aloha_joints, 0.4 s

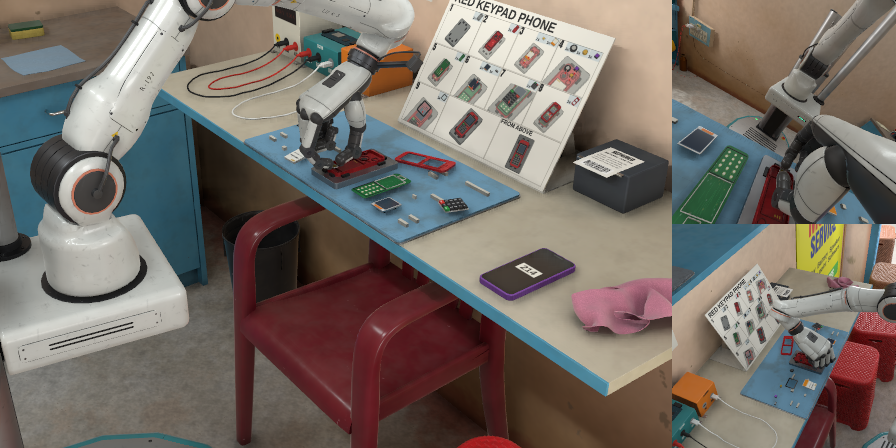R joints -12 36 78 -46 132 141, 539 81 29, -3 -7 -100, -100 -7 4, 0, tips 24 52 154, 26 80 156, 9 61 102, -14 58 90, -30 56 81. Torso joints 449. Base. Camera -131 -1332 791, 37 79 -49, 90 -44 -2
[-0.206, 0.636, 1.367, -0.807, 2.300, 2.456, 0.00, 0.024, 0.052, 0.154, 0.026, 0.080, 0.156, 0.009, 0.061, 0.102, -0.014, 0.058, 0.090, -0.030, 0.056, 0.081, 0.449, 0.000, 0.000, 0.000]

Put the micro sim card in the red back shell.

[-0.205, 0.635, 1.375, -0.797, 2.286, 2.463, 0.00, 0.024, 0.053, 0.154, 0.026, 0.079, 0.156, 0.009, 0.061, 0.101, -0.014, 0.058, 0.090, -0.029, 0.056, 0.081, 0.449, 0.000, 0.000, 0.000]
